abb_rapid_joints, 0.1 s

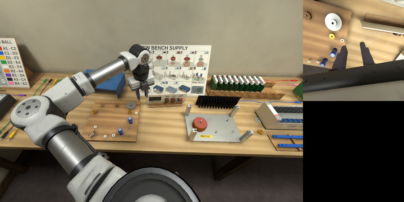R joints -60 93 84 108 85 95 -74, 714 45 127, 0 0 -100, 43 -90 0, 32. Torso joints 667. Base. Head 0 48. Camera 249 0 607, 67 0 -74, 0 -100 0
MoveAbsJ [-59.6,92.8,84.3,108.1,85.3,94.6,-74.2], vmax, fine, tool0;
g_MoveTo 31.8;
Set_torso [667.2];
Set_base [0.0,0.0,0.0];
Set_head [-0.1,48.1];

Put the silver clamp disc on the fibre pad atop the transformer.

MoveAbsJ [-62.5,91.5,86.7,103.3,87.7,92.8,-74.8], vmax, fine, tool0;
Set_base [-0.1,-0.1,0.0];
